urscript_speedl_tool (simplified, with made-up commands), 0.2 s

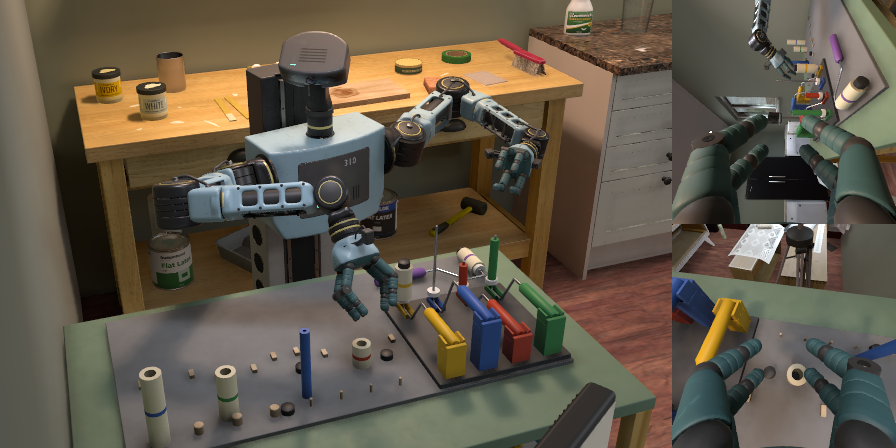R 57 816 1239, 33 72 -61, -87 0 -48, 45, tips 18 -31 131, 19 31 131, -19 31 131, -19 -30 131. L 380 773 1702, -48 1 -88, -1 100 1, 34, tips 18 26 131, 19 -25 130, -19 -25 131, -19 25 131. Base. Camera 950, -1 46 89, 100 1 0

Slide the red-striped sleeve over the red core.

right: speedl(in_tool([-0.053, 0.047, 0.076, 0.00, -0.05, -0.01]), a=5)
right: rq_move(151)
right: set_thumb([0.000, 0.000, 0.000])
right: set_index([0.000, 0.000, 0.000])
right: set_middle([0.000, 0.000, 0.000])
right: set_ring([0.000, 0.000, 0.000])
left: speedl(in_tool([0.001, -0.001, 0.001, 0.00, 0.00, 0.00]), a=5)
left: rq_move(175)
left: set_thumb([0.000, 0.000, 0.000])
left: set_index([0.000, 0.000, 0.000])
left: set_middle([0.000, 0.000, 0.000])
left: set_ring([0.000, 0.000, 0.000])
set_base([0.000, 0.000, 0.00])
